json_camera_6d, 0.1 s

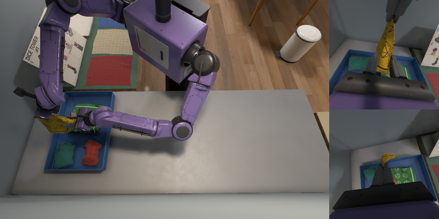R -520 18 740, -63 32 71, 1 -91 42, 5. L -448 57 815, -92 12 37, 5 -91 41, 34. Base. Camera 1757, -1 -42 -91
{"right": {"position": [-0.520, 0.018, 0.740], "rotation": [-0.775, -0.272, -0.570, 0.012, -0.909, 0.417], "gripper": 0.005}, "left": {"position": [-0.448, 0.057, 0.815], "rotation": [-0.384, -0.400, -0.832, 0.048, -0.909, 0.415], "gripper": 0.034}, "base": [0.000, 0.000, 0.000]}

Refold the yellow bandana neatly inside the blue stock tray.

{"right": {"position": [-0.520, 0.018, 0.740], "rotation": [-0.775, -0.273, -0.570, 0.014, -0.909, 0.416], "gripper": 0.000}, "left": {"position": [-0.448, 0.057, 0.815], "rotation": [-0.383, -0.400, -0.832, 0.048, -0.909, 0.415], "gripper": 0.023}, "base": [0.000, 0.000, 0.000]}
